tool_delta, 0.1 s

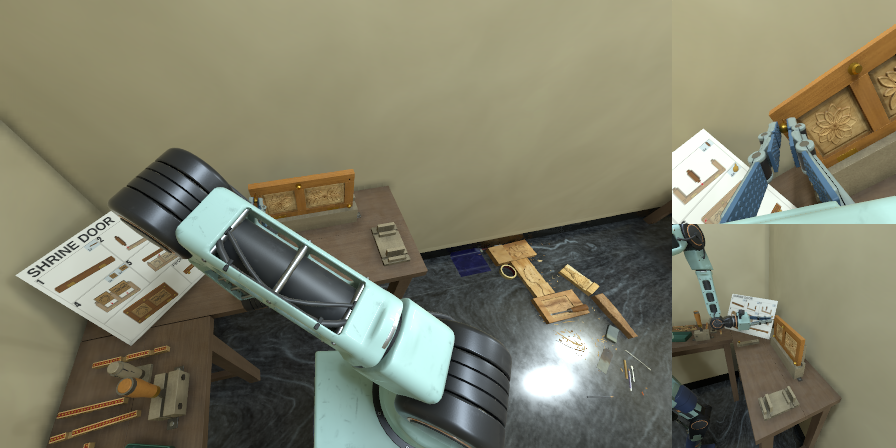R -231 590 510, -22 7 97, 92 34 18, 12. Base. Camera 794, 0 80 60, 100 0 0

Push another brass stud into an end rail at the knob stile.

R500501506500500500488 B500500500
